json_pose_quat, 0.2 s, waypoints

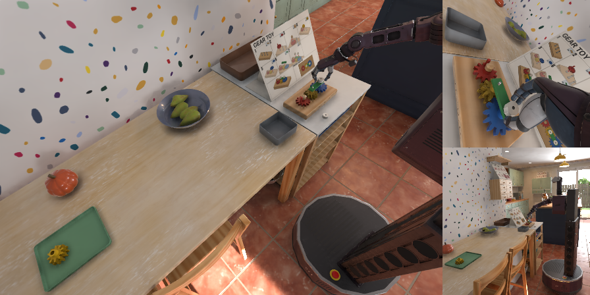R 569 -221 101, 0 -1 -100, 73 69 -1, 31, tips 13 18 105, 20 61 106, 6 61 105, -8 34 54, -18 33 49. Base. Camera 55 605 809, 54 -25 -81, -55 -83 -11
{"arm": {"position": [0.569, -0.221, 0.101], "rotation": [0.002, 0.395, 0.919, -0.004], "gripper": 0.031, "thumb": [0.013, 0.018, 0.105], "index": [0.020, 0.061, 0.106], "middle": [0.006, 0.061, 0.105], "ring": [-0.008, 0.034, 0.054], "little": [-0.018, 0.033, 0.049]}, "base": [0.000, 0.000, 0.000]}

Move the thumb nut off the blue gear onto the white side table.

{"arm": {"position": [0.568, -0.220, 0.101], "rotation": [-0.001, 0.520, 0.854, 0.001], "gripper": 0.032, "thumb": [0.013, 0.017, 0.105], "index": [0.020, 0.062, 0.106], "middle": [0.006, 0.062, 0.106], "ring": [-0.009, 0.034, 0.054], "little": [-0.018, 0.033, 0.050]}}
